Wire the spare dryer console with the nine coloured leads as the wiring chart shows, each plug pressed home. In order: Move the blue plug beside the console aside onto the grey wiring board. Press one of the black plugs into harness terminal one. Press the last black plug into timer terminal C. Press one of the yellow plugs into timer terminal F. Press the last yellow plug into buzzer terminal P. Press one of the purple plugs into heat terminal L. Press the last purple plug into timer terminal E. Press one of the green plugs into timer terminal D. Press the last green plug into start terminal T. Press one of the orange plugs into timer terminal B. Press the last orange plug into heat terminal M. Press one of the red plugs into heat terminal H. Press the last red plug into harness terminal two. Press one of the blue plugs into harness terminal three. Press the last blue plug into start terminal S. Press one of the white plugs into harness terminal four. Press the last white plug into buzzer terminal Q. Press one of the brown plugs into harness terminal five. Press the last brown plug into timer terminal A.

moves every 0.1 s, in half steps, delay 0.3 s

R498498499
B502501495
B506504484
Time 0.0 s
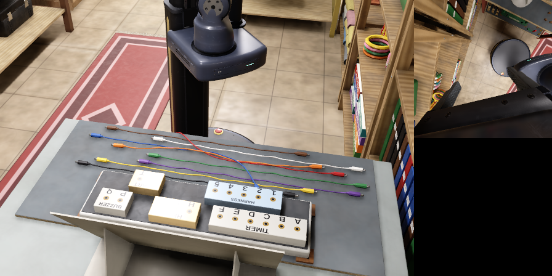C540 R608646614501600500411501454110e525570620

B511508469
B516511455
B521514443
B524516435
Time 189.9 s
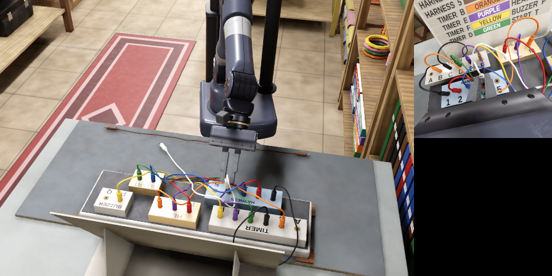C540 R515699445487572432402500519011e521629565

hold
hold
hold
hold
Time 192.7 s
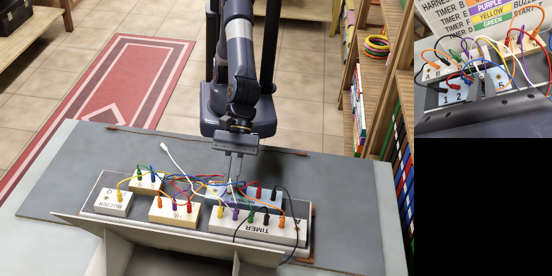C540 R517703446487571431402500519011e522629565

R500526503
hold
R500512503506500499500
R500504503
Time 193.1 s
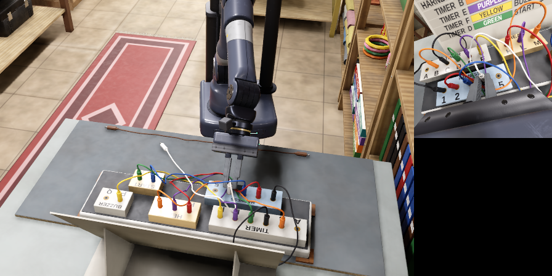C540 R517705446487570430402500519011e522629565

R500500503
R500496503
R500494503
hold
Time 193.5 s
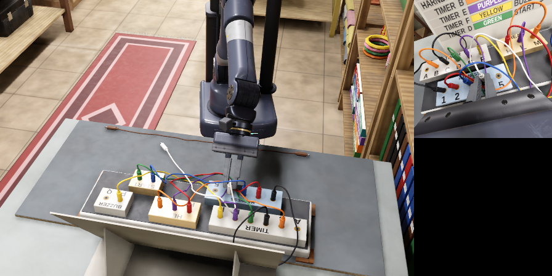C540 R517705446487571431402500519011e522630565

hold
hold
hold
hold
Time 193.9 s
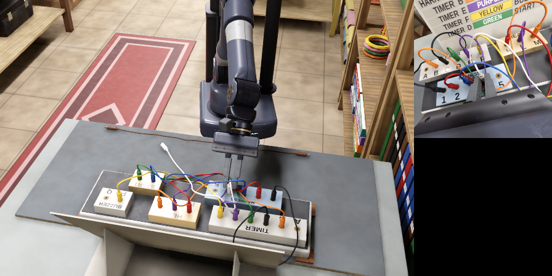C540 R517705446487572431402500519011e522630564

hold
hold
hold
hold
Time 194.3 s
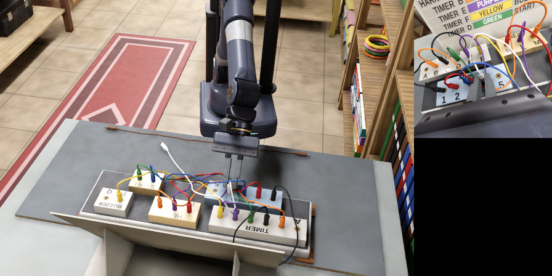C540 R517705446487572431402500519011e522630564

hold
hold
hold
hold
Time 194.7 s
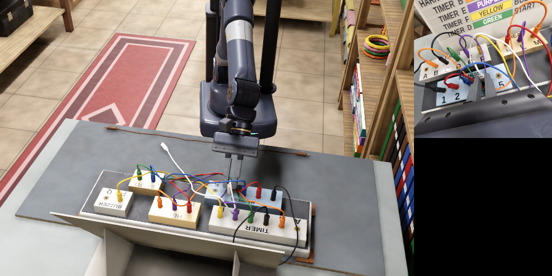C540 R517705446487572431402500519011e522630564

R500494503500500500510
R500494503500500500508
hold
hold
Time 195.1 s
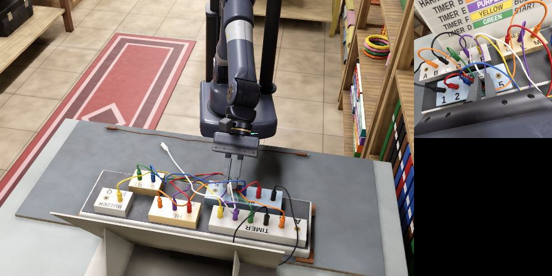C540 R517705446487572432402500519011e522630564

hold
R502486514
R504466531
R507436548
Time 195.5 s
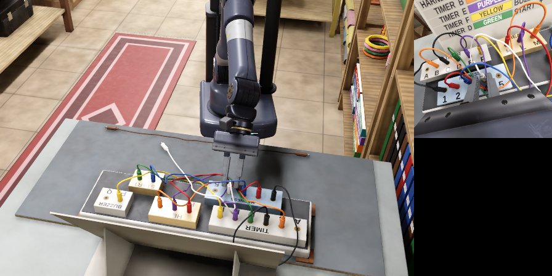C540 R517704447487572432402500519019e522629565

R508412559502498501503
R491420561515492504500
R471446558533486510500
R457472550543480513500
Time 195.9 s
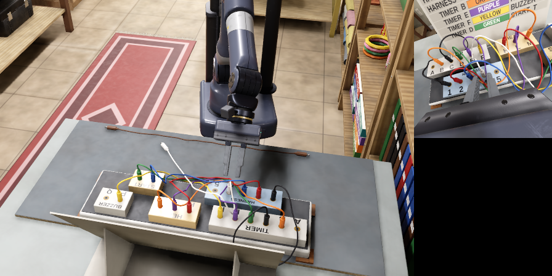C540 R518694454487572431402500519019e522625577

R451486545550476513500
R446496545552474514500
R445500543554474515500
R443500545554474515500
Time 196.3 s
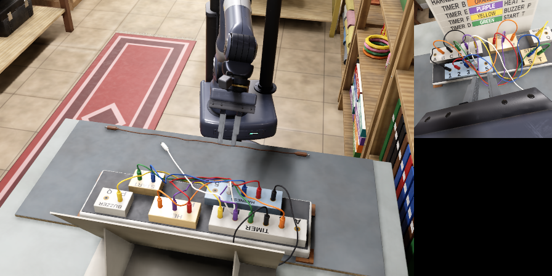C540 R512684467488585450401489505022e520624579

R442502547554474515500
R441502545554476515500
R442504544552476517500
R442514544552474517500
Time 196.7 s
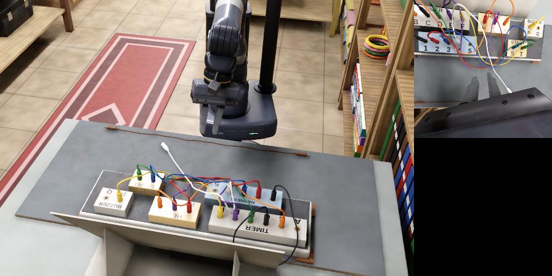C540 R500683476484597483404481479022e517628569

R445526543554474515500
R453552539554476515500
R462580534552476517500
R470594530548476516500
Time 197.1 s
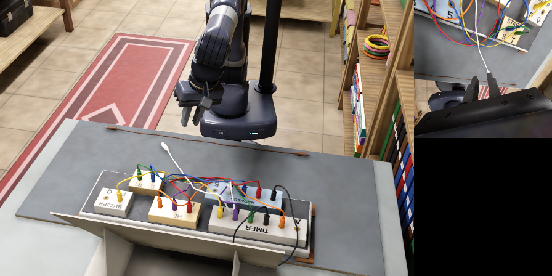C540 R488685486472595517413483454022e515633558

R478594526540480513500
R484576518530484510500
R489550512521490506500
R494526508510494503500
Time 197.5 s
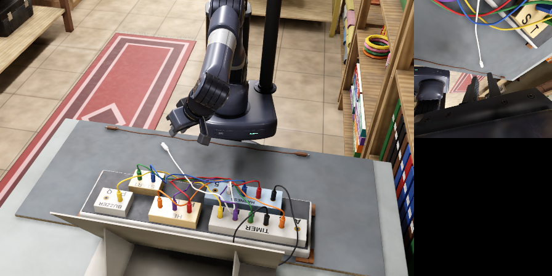C540 R480703493457579543424494435022e515639548

hold
R502500501500500500500
hold
hold
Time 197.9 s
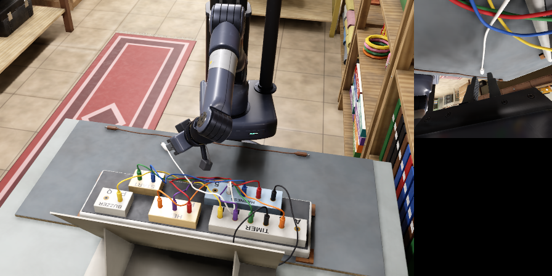C540 R478713495450571550429500429022e515642545

R499498502
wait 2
R490504513
R480512523
R475518529
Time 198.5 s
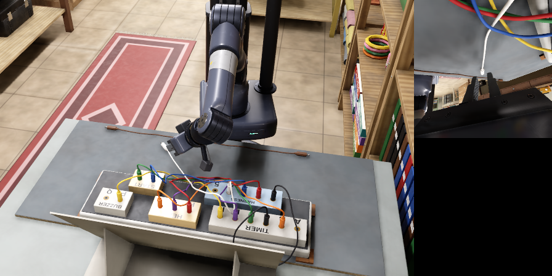C540 R478713495450571550429500429022e515642544

R475520529
R481520526
R486522519
R490520510
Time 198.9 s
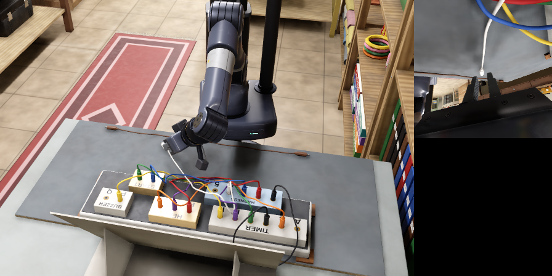C540 R474716499450571550429500430022e513641547

R492516507
R496510505
hold
hold
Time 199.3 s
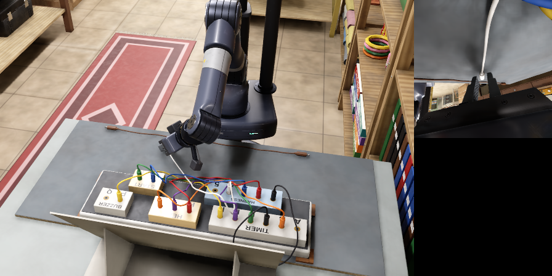C540 R471721503450571550429500429022e512641547

R500502503500500500478
hold
hold
hold
hold
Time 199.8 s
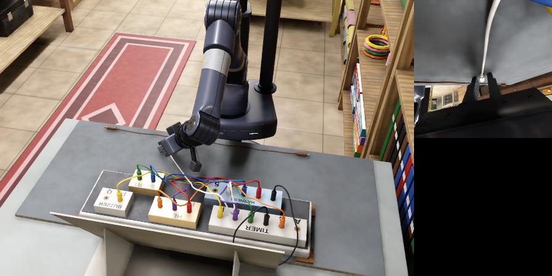C540 R471721503450571550429500429017e512640547

hold
R505478494498500499500
R508452483495502496500
R497434470480510493500
R483430460466518489500
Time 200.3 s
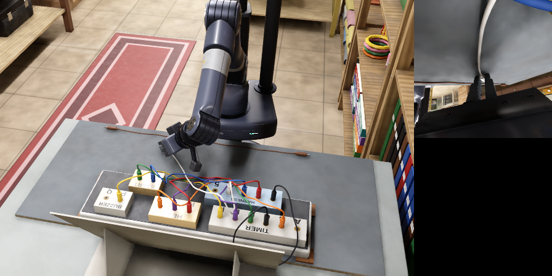C540 R471721503450571550429500429011e512640548

R472428451454522488500
R467430447450524487500
R464430445448526483500
R463432442448526483500
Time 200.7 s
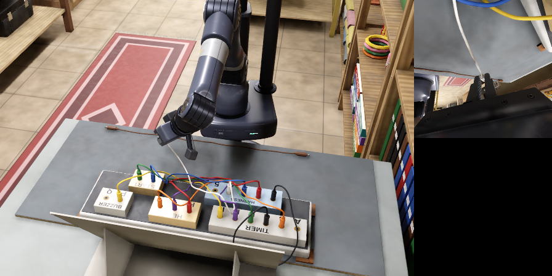C540 R469707495459582540422492437011e509637552

R463440437448526486500
R463452432448524486500
R461466425448524486500
R459476421448526486500
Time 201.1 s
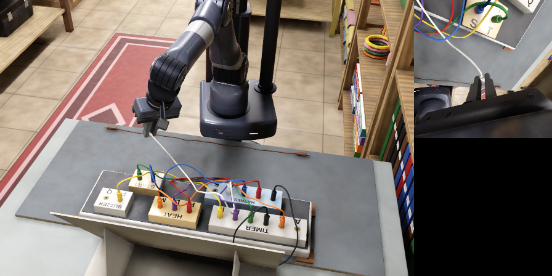C540 R461692482475596511410482460011e503636555

R459482419446526485500
R458482416446526485500
R458482416446526485500
R457486417446524485500
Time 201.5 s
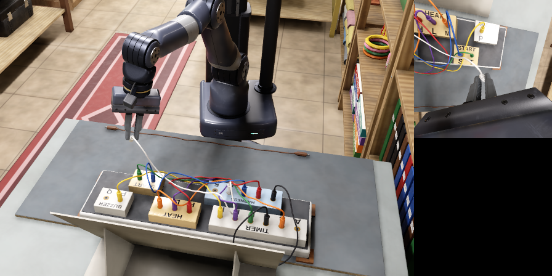C540 R453684465485596476403482486011e497639554

R462504431454522488500
R471528445462518491500
R483558467472512494500
R496578489485506496500
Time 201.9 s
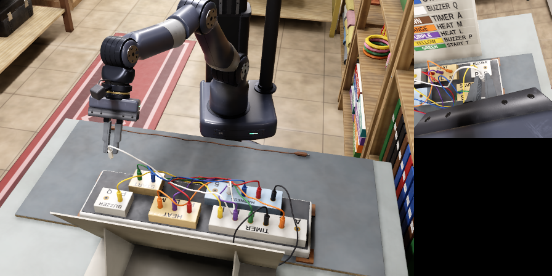C540 R443681447489582444401493510011e492642553

R503574500494504498500
R503554502
R500530503500500500500
hold
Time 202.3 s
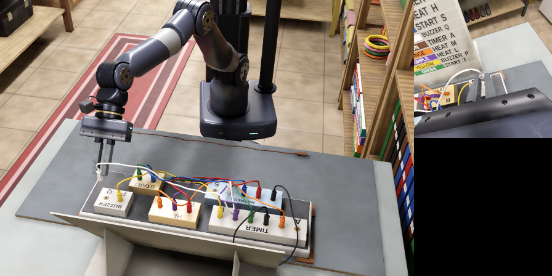C540 R440693441487571431402500519011e491642553

hold
hold
hold
hold
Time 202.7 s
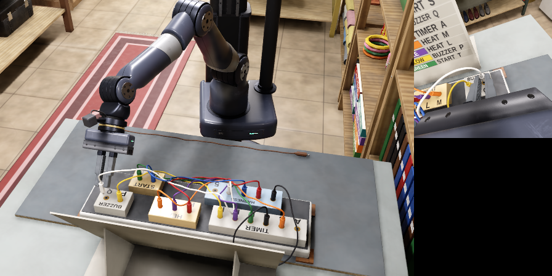C540 R440699441487571431402500519011e490642553

hold
R503498502
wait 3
R504510501
R507518500
R507520500
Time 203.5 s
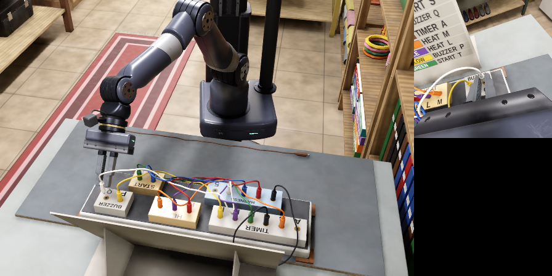C540 R440699441487571431402500519011e491642553

R503518502
R500520503
R502524501
R502528501
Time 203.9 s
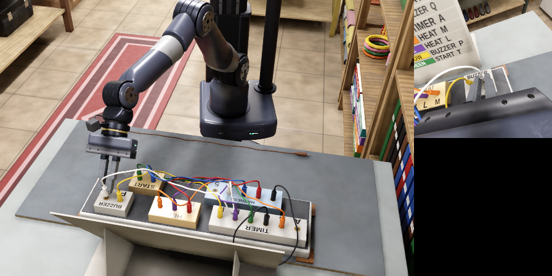C540 R441703441486571431402500519011e491642552

R502530501
R502526501
hold
R503514502
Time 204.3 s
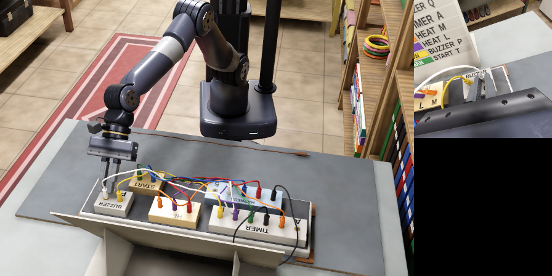C540 R441705441486570430402500519011e491643552

R503506502
R503500502
R502496501
hold
hold
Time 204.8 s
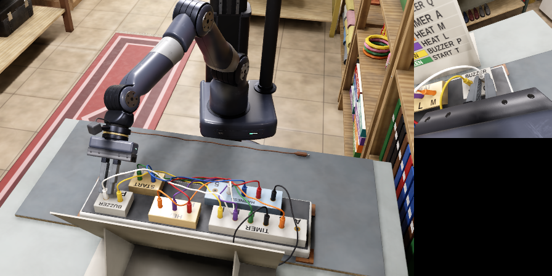C540 R441705441486570430402500519011e491643552

R503496502498500499510
R503496502498500499508
R500496503
hold
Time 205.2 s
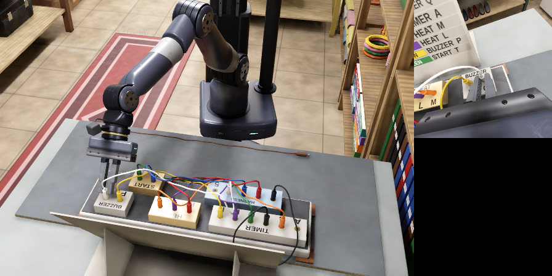C540 R441705441486571431402500519011e491643552

R499496504
R504480518
R508458536
R513428552
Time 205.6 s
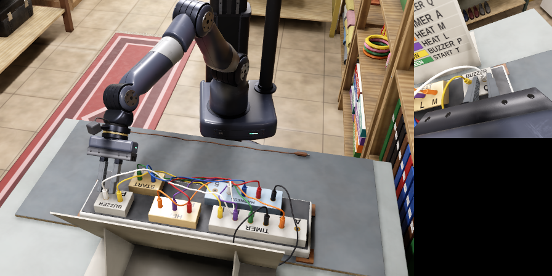C540 R441704441487571431402501519019e491643552

R520412563502502497503
R546428565511512486500
R576452565519522474500
R600474560523530467500
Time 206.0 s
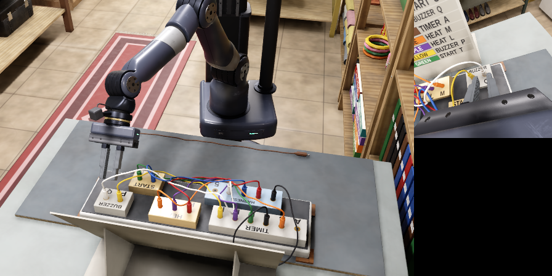C540 R443693449487571431402501519019e496634562

R609488558526534462500
R612496557529534459500
R615496557529534459500
R619496558529534459500
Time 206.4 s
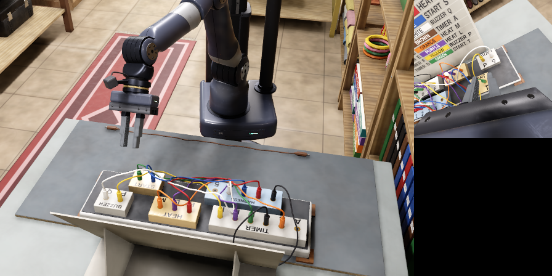C540 R461684463491582443409516537022e506628572

R616498555527534461500
R619500558529536459500
R618500557527534458500
R616502555527534458500
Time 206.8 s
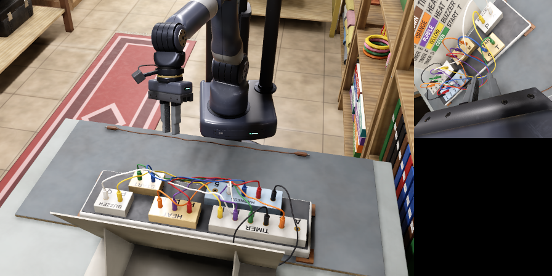C540 R486683475506592461429531564022e512625578

R619502555529534459500
R619502552529532459500
R619506552527534458500
R617514548526534459500
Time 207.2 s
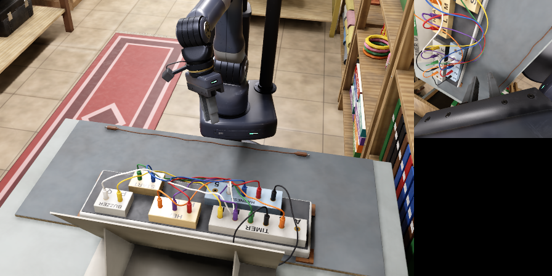C540 R512683488526594476460533585022e517623584

R611528542526534459500
R598556526526530462500
R579580512523526467500
R566596499519524472500
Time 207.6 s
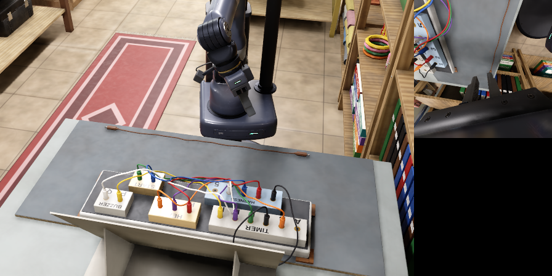C540 R538685499549586485492522597022e520622591

R550594493515520476500
R535576494510514483500
R521550496506510489500
R511526498
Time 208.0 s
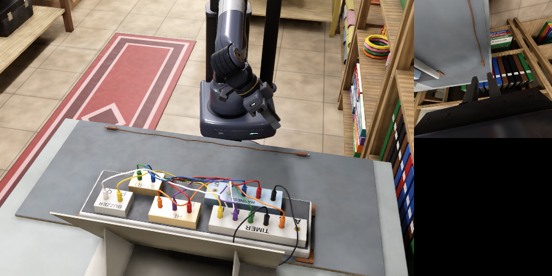C540 R554703501565575487514505599022e520623583

R504508501501502498500
R500500500
hold
hold
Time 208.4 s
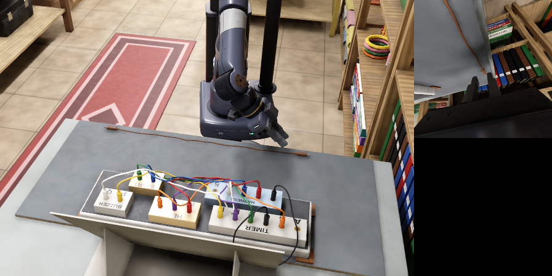C540 R558713500569571486520500598022e520624579

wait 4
R498500499
hold
hold
hold
R514504498
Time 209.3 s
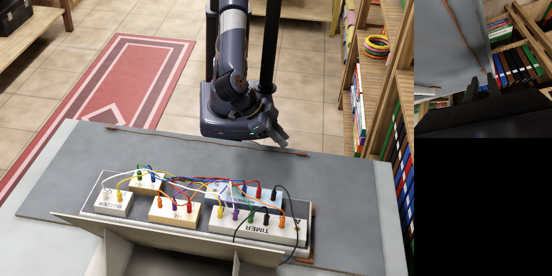C540 R558713499569571485521500598022e520625578

R529510495500498500500
R539516492
R540520493
R533522493
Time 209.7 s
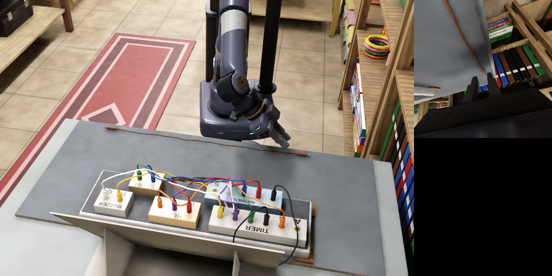C540 R562714499569571486520500598022e521625577

R524524495
R514522498
R507518500
hold
